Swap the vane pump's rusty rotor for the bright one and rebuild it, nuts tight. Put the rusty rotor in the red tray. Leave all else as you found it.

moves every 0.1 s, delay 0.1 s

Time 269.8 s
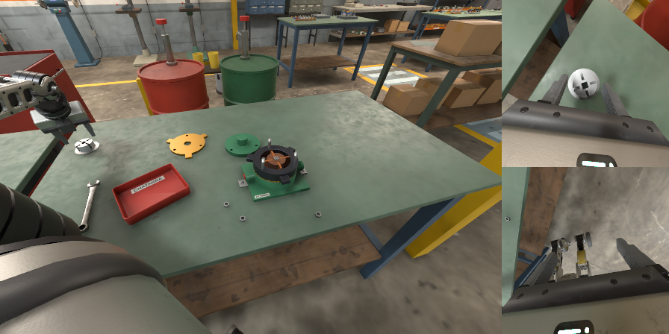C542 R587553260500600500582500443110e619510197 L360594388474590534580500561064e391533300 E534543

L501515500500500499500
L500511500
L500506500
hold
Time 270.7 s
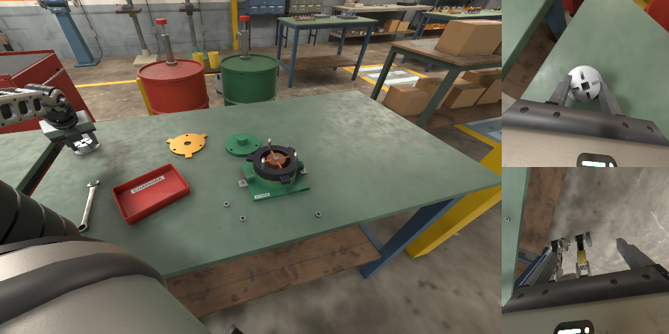C542 R587553260500600500582500443110e619510197 L360601388474591534580500561049e392532302 E534543

L500500500500500500490
L500495500500500500490
L500488500500500500490
L506485500500502500500
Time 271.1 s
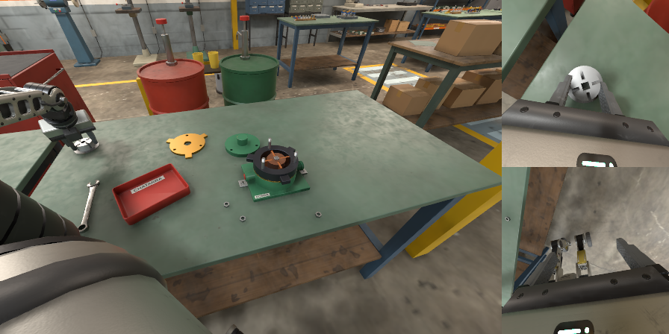C543 R587552260500600500582500443110e619510197 L360600388474591533579500561049e392532302 E534543

L517486497500506500500
L529489495500510500500
L541492493500514500500
L550494491500517500500
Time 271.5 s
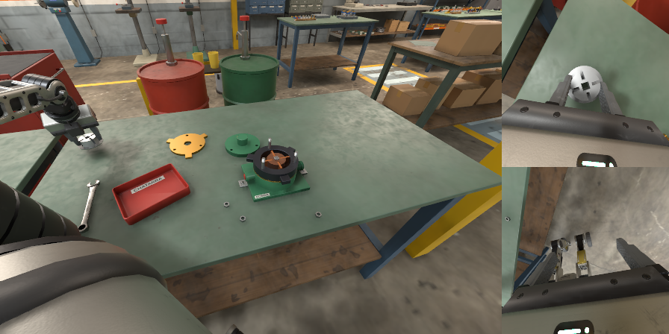C543 R587552260500600500582500443110e619510197 L370595386478591536586500552049e389533297 E534543

L553494490500518500500e493504483
L554495489500518500500e495504488
L554495490500518499500e497503492
L554495490500519499500
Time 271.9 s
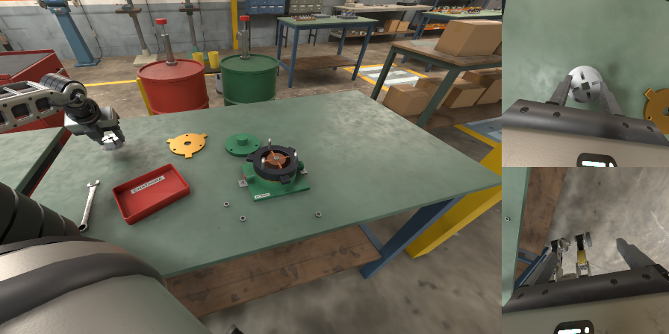C542 R587552260500600500582500443110e619510197 L393593381488591541596501527049e386534289 E534543

L554494489500519500500
L555494489500519500500
L555494490500519499500
L554495489500518499500e504501509
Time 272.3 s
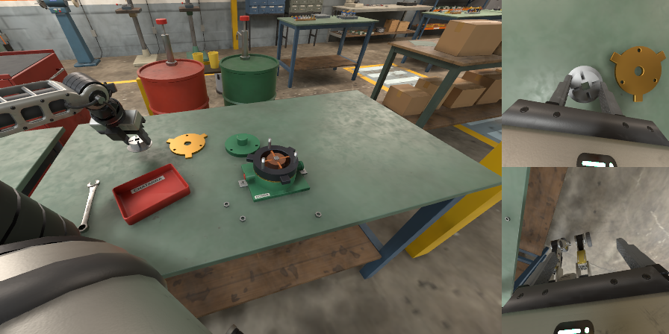C542 R587553260500600500582500443110e619510197 L417591377501591542600500498049e386533288 E534543

L553496489500518500500e505500512
L554497489500519500500e506499514
L554499488500518500500
L554500488500518500500
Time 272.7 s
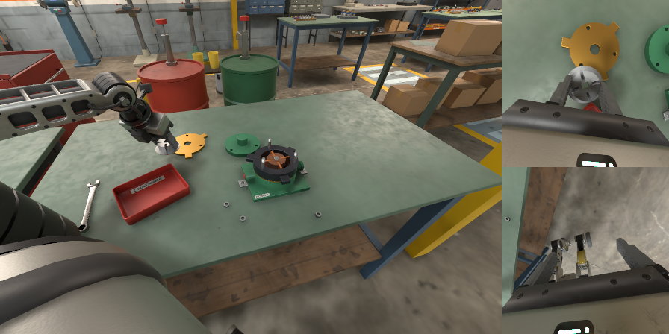C543 R587553260500600500582500443110e619510197 L441590372512591540595500470049e388533293 E534543

L553500488500518500500
L550505490500517499500
L543515491500515499500
L532520492500511500500
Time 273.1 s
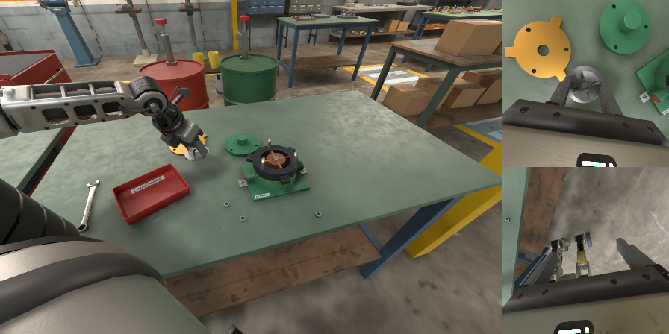C542 R587553260500600500582500443110e619510197 L463592367523591536584500446049e393531303 E534543

L517520495500506500500
L507516498500503499500
L501511500
L499506500500500500500
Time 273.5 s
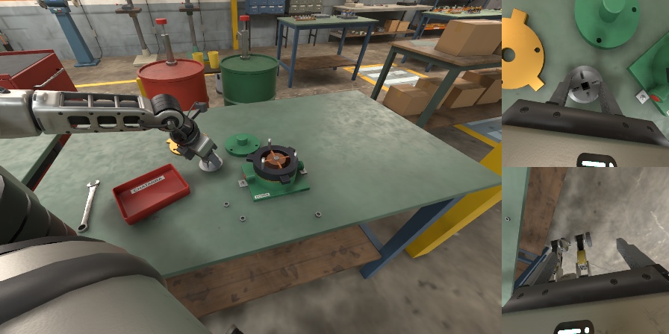C543 R587552260500600500582500443110e619510197 L471600365526591533579500439049e397531309 E534543

hold
hold
L500500500500500500515
hold
hold
